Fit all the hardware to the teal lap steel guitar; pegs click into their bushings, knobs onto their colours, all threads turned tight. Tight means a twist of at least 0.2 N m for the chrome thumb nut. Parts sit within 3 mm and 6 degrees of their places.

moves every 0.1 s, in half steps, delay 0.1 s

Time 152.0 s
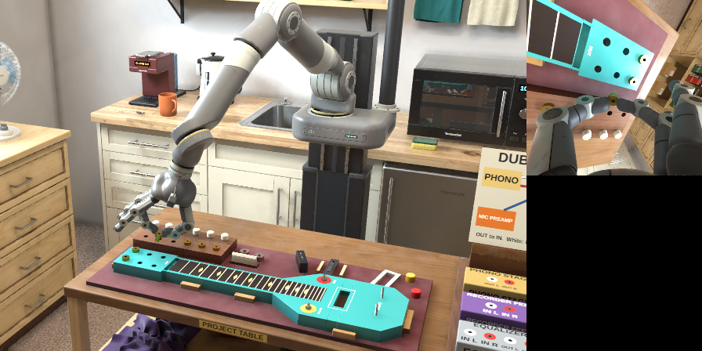C520 R436680618463593494409462484010t500481658i530597675m500514660r470602673e511549671

R483524471497442515500i500497501
R489528483496474506500
R495522489r500497501
R497510495
Rr500497501
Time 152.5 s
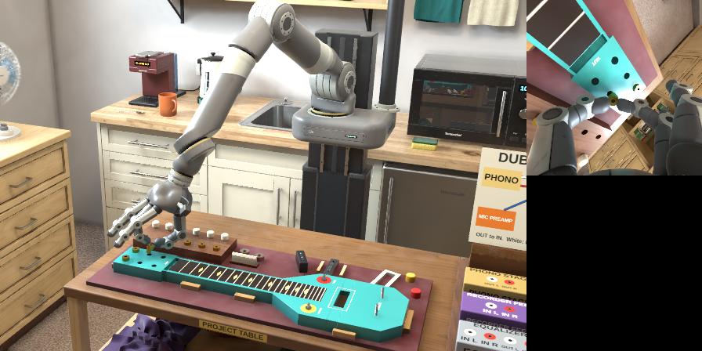C520 R434684613460590481419456460010t500481658i530594676m500514660r470597675e507551672

hold
hold
R496506497
R496510497502498490500
R496512497503496483500
R494510501502498486500
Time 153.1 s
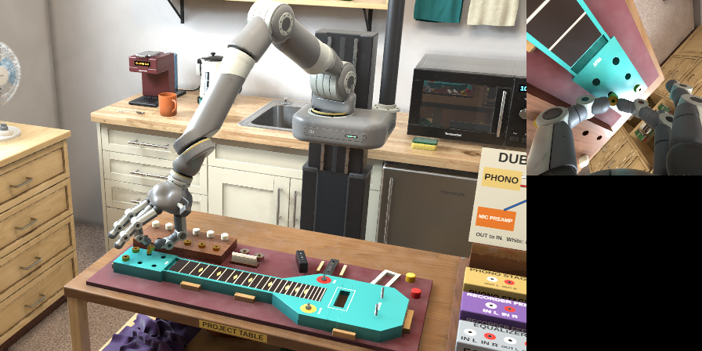C520 R434685613464592482418460460010t500481658i530594676m500514660r470595676e502553675

R497510499501500493500
R498510496505500488500
R493510495510500479500
R487508493513500473500
R487508493515500468500
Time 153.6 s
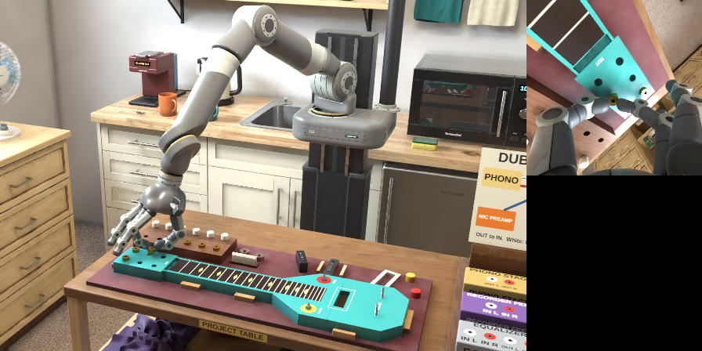C520 R434687613476596485414472458010t500481658i530594676m500514660r470595676e495556679

R491508491514500470500
R492510493511500474500
R493512495
R495510496502500495500
R498506496
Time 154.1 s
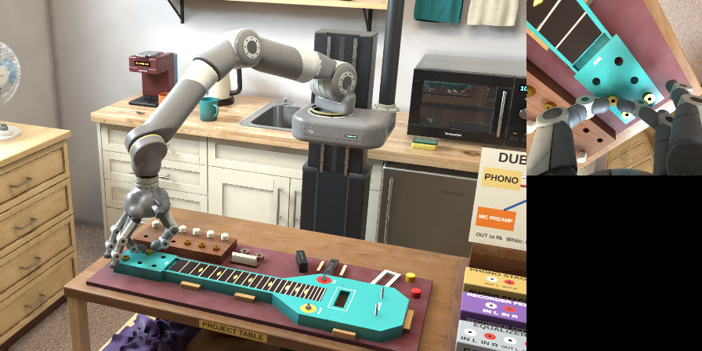C520 R432688613499600496410497456010t500481658i530594676m500514660r470595676e486572679

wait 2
Rt500502499m500497499
R498504496t500499500m500499500
R498502496t500498500m500502500
R498500496t500497500m500503500
R496492497t500496500i500502499m500506500r500502499
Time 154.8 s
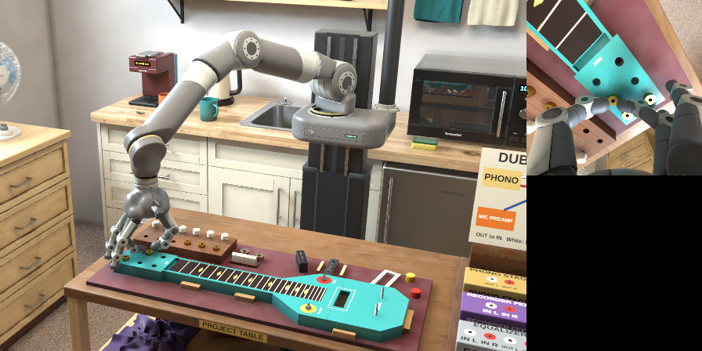C520 R432688613499600496410498456013t500479658i530594676m500515660r470595676e486572679

R499484498501504502500t500495500i500515492m500508500r500515492
R513478509501520502500i500520489r500517491
R530476519501542502500i500517490r500516490
R540482526502566504500t500499500i500514490r500515489e555410499
R546494533503584505500i500512491r500513490e575416480
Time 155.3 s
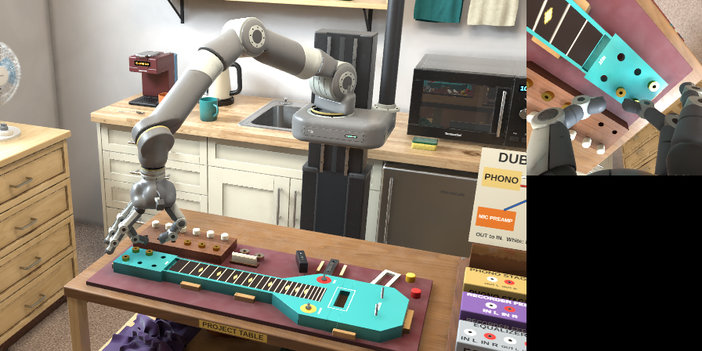C520 R438682617496600498401496486025t500475658i530615665m500523660r470614665e493560679

R548500532503590505500r500509493e575430480
R546502533503592505500i500506496r500506496e568442483
R547506534505592504500e562454484
R549508534506590504500
R540516526505566502500
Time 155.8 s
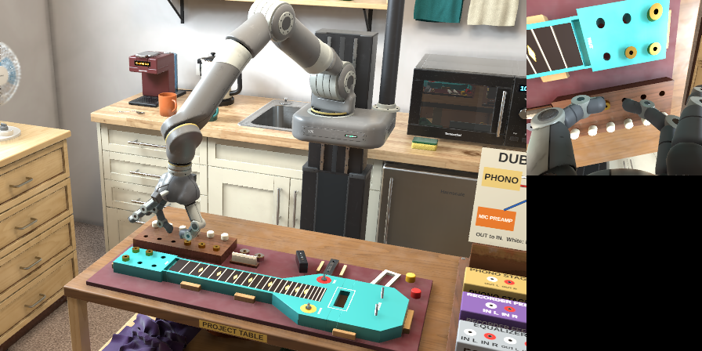C520 R452682628493600506426491567025t500474658i530624658m500523660r470625657e510550671

R523522515504532500500i500501499
R508522507502510499500
R503514501502502499500
hold
Ri500502498
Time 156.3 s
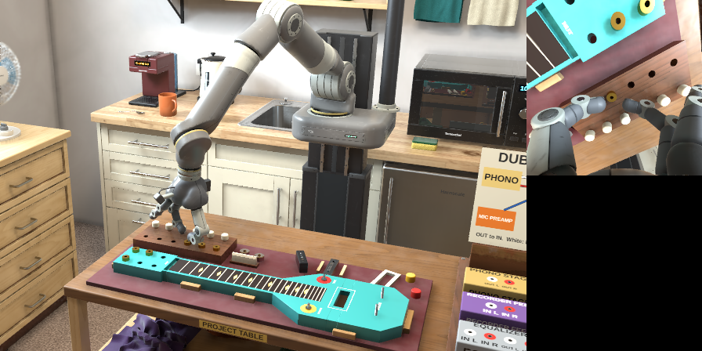C520 R455685630493599508437489577025t500474658i530623658m500523660r470625657e513550669

hold
hold
R498506496t500501500i500502498m500499500
R500516496t500505500m500495500
R501528497
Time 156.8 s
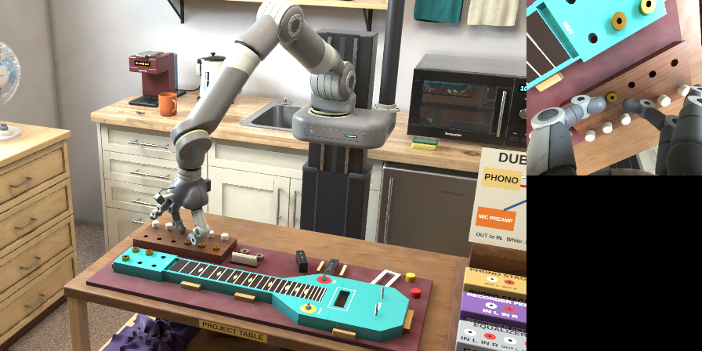C520 R455687630493599508437489577023t500476658i530622659m500522660r470625657e512551668

R501526497t500505500m500495500
R501516497m500495500
R498506496t500503500m500495500
Rt500503500m500495500
Rt500499500m500499500
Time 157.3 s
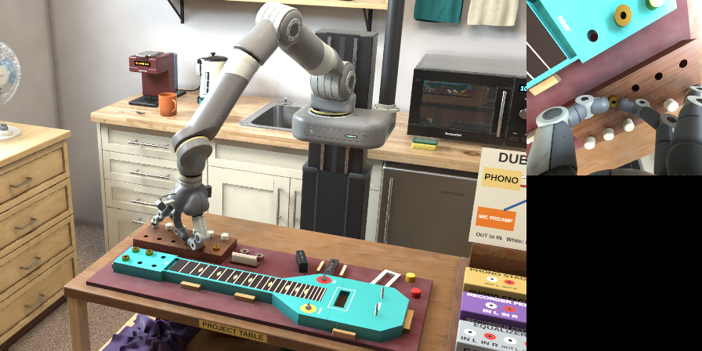C520 R455690630493599508437489577012t500480659i530622659m500515660r470625657e512553667

Rt500501498i500501499m500497498r500498501
Rt500502498i500498502m500495497r500495505
Ri500495504m500496498r500493506
R499500498t500503499i500494505m500495498r500492506
R499484498i500494505m500494498r500492506
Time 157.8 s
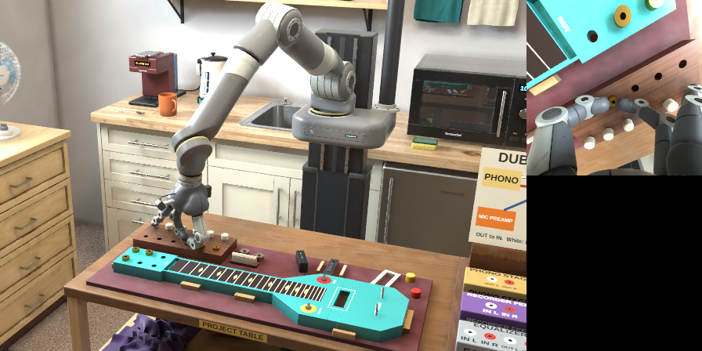C520 R456690630493599508437489577010t500480658i530616664m500514660r470618663e512553667

R496466493t500504499i500495504r500492506
R483456480504496503500t500504498i500495504r500492505
R467460461508492507500t500505498i500495503r500492505
R447476435516488514500m500494497r500492505
R432494416522484520500i500498502r500492505
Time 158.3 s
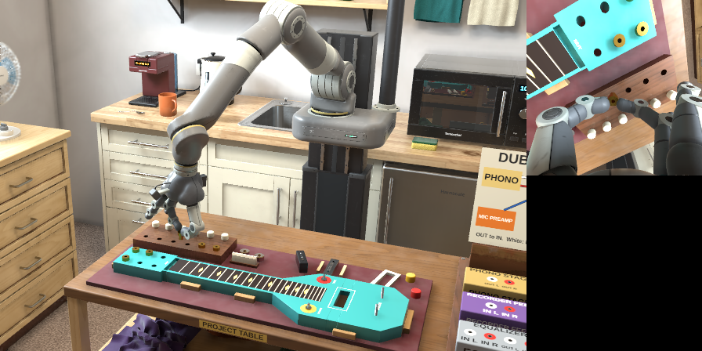C520 R450680625489599512434484574010t500481658i530609670m500514660r470607670e514551667

R431504414522482520500i500494503r500492504
R435506421519484520500
R440510432516486519500
R448518437513488516500i500494503r500496502
R462524452508492512500
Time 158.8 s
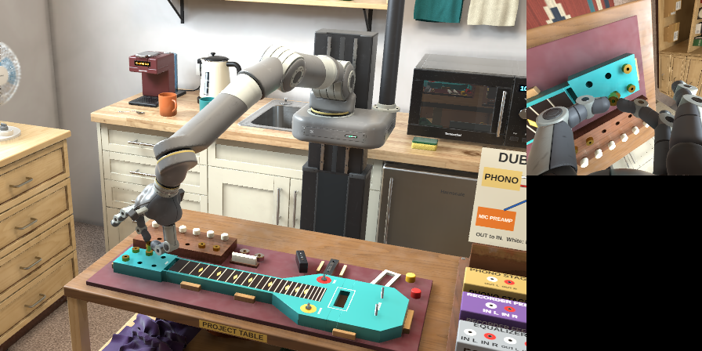C520 R433680604469591527429459558010t500481658i530602673m500514660r470597675e513585653

R475528472i500494503
R486520485499498503500
R492512488
hold
hold
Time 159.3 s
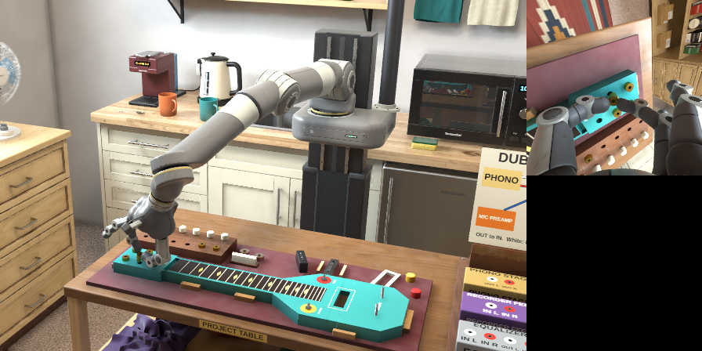C520 R430684600466590528430456556010t500481658i530596676m500514660r470595677e511595652

hold
R495504494497500499500
R495508496492500493500
R496510497489500488500
R496510497
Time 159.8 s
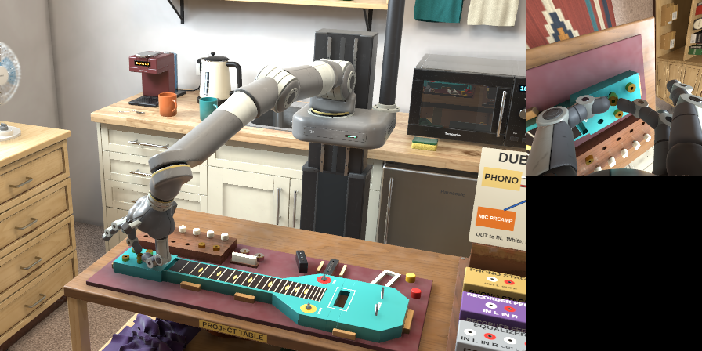C520 R430685601469592524428461557010t500481658i530596676m500514660r470594677e511592653

R497510495497500495500
R495508494492500488500
R490508498486500480500
R487508502480500474500
R487510502477500473500
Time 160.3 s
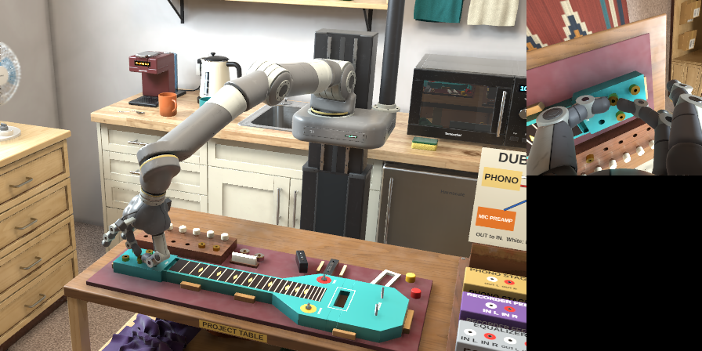C520 R430686601483598513423479561010t500481658i530596676m500514660r470594677e503588658

R487512502480500474500
R488510499483500480500
R489510497490500489500
R494508496
R495506496
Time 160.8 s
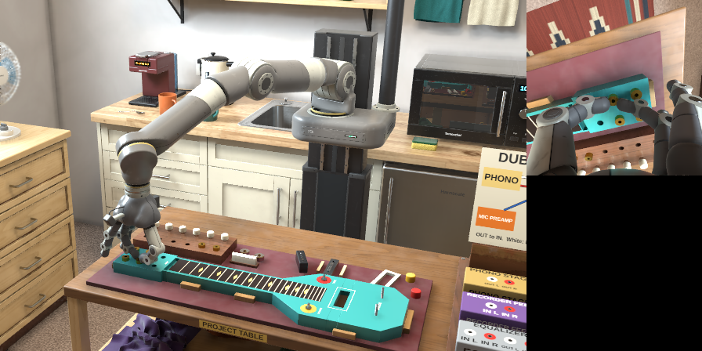C520 R429688602498600500422498562010t500481658i530596676m500514660r470594677e495588664

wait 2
Rt500503499i500499500m500496498
Rt500501500i500499500m500499500
R495502496t500499500i500501500m500501500
R495500496t500497500i500501500m500503500
R495492494t500496500m500504500
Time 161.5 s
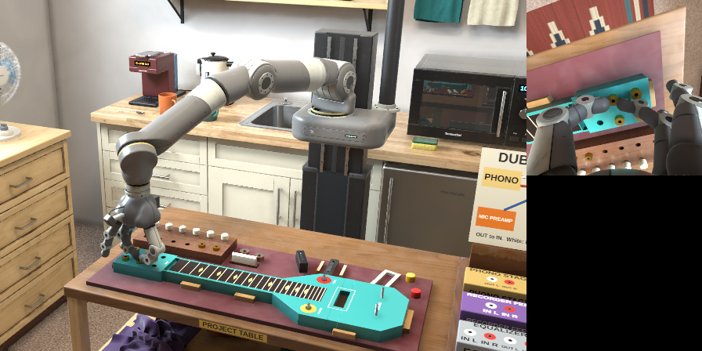C520 R429688602498600501422498562011t500480658i530596676m500515660r470594677e495587664

R497484495t500493500i500506497m500508500r500507497
R511478503502494499500t500495500i500516491m500507500r500517491
R525476514503488501500i500521487r500523486
R543482527502472504500t500499500i500519487r500519487
R559492537504456503500i500512490r500512491e527376531
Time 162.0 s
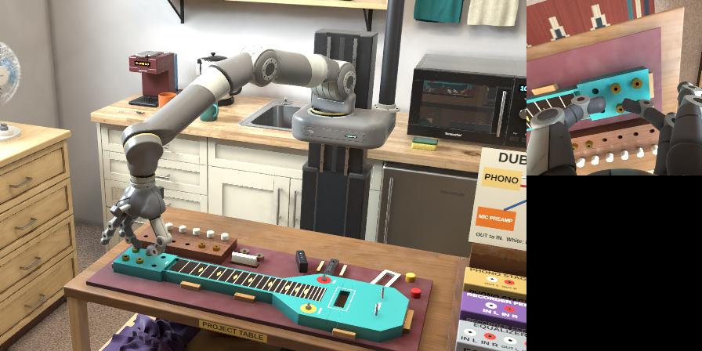C520 R434682606496600501415496553025t500474658i530616664m500523661r470616665e499573666

R572500544504444503500i500508493r500508493e529380539
R576504549505438504500t500501500r500505495
R581504553503436505500i500504497r500504497
R580504551502438504500
R569508548504448503500
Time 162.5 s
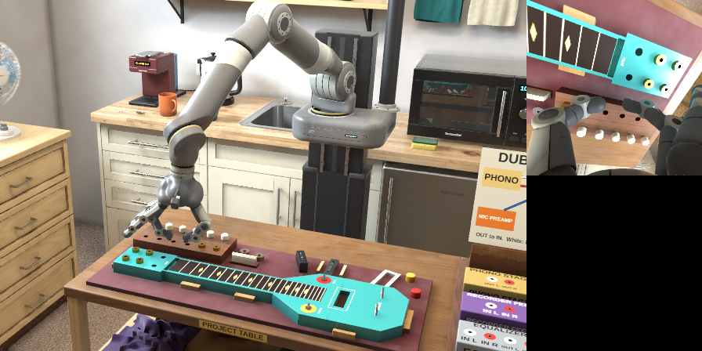C520 R453681618491600499400491503025t500475658i530625657m500523661r470624657e506552672

R557512541503462501500
R542518526503476501500
R523522515
R507522505
hold
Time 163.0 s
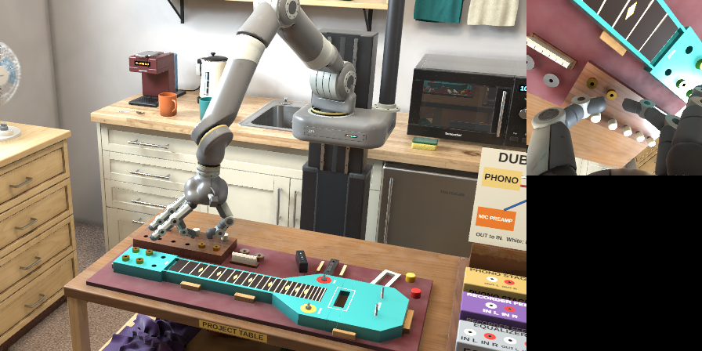C520 R465685627489599498403489477025t500475658i530625657m500523661r470625657e510542677

R498506496499500498500
hold
hold
hold
R499516498t500505500m500494500
R499528498
